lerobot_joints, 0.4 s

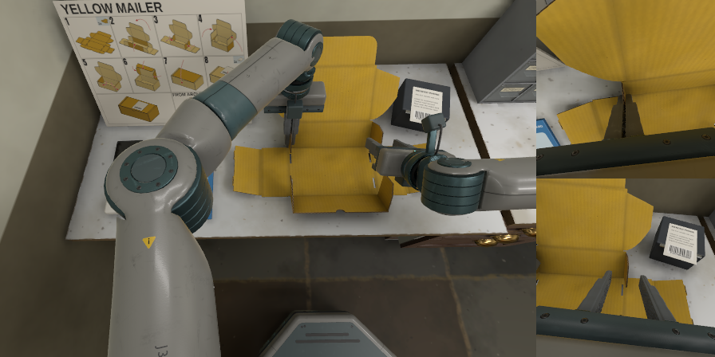R joints 82 24 -100 111 34 -83 100, 695 -62 85, 69 -2 -72, -7 -100 -4, 54. L joints 83 18 -92 55 91 -89 38, 741 158 44, -13 0 -99, 0 -100 0, 2. Torso joints 684. Base. Camera 383 211 636, 38 1 -92, -1 -100 -1
{"right_j1.pos": 81.9, "right_j2.pos": 24.1, "right_j3.pos": -99.9, "right_j4.pos": 110.7, "right_j5.pos": 33.9, "right_j6.pos": -83.2, "right_j7.pos": 99.9, "right_grip.pos": 42, "left_j1.pos": 83.0, "left_j2.pos": 17.5, "left_j3.pos": -91.8, "left_j4.pos": 55.2, "left_j5.pos": 91.0, "left_j6.pos": -88.6, "left_j7.pos": 37.7, "left_grip.pos": 2, "t1.pos": 684.0, "forward.pos": 0.0, "left.pos": 0.0, "turn_left.pos": 0.0}

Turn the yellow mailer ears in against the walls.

{"right_j1.pos": 80.8, "right_j2.pos": 21.2, "right_j3.pos": -91.8, "right_j4.pos": 108.7, "right_j5.pos": 45.7, "right_j6.pos": -94.3, "right_j7.pos": 112.4, "right_grip.pos": 53, "left_j1.pos": 83.1, "left_j2.pos": 25.8, "left_j3.pos": -93.1, "left_j4.pos": 76.3, "left_j5.pos": 80.8, "left_j6.pos": -79.1, "left_j7.pos": 51.9, "left_grip.pos": 0, "t1.pos": 683.9, "forward.pos": 0.2, "left.pos": 0.0, "turn_left.pos": 0.0}
